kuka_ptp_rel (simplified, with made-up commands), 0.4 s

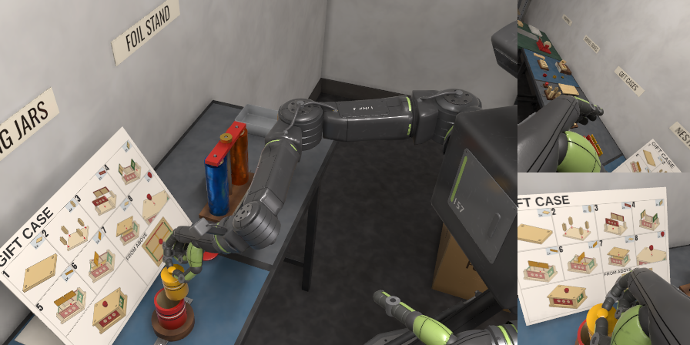R joints 87 16 -90 79 -142 91 -37, 659 -79 154, 54 22 -81, 39 -92 1, 3, tips 19 33 106, 18 59 108, 7 44 67, -10 42 60, -21 41 54. L joints 41 65 6 132 64 -72 109, 453 271 434, 60 -75 -27, -79 -61 -4, 96, tips 15 12 123, 21 -106 124, 4 -106 125, -13 -107 122, -28 -104 102. Torso joints 370. Base. Camera 625 552 942, -16 -74 -66, -98 22 0

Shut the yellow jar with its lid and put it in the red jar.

R: PTP_REL {A1 -0.83, A2 -1.93, A3 -0.56, A4 -4.46, A5 -0.57, A6 -2.58, A7 -0.76}
R: GRIP(0.0)
R: SET_thumb({thumb_x 0.2, thumb_y 1.0, thumb_z -0.1})
R: SET_index({index_x 0.8, index_y -2.2, index_z -1.7})
R: SET_middle({middle_x 0.0, middle_y -0.1, middle_z -1.5})
R: SET_ring({ring_x 0.0, ring_y 0.0, ring_z -2.2})
R: SET_little({little_x -0.3, little_y 0.0, little_z -1.0})
L: PTP_REL {A1 0.08, A2 0.03, A3 -0.03, A4 0.09, A5 0.00, A6 -0.06, A7 0.10}
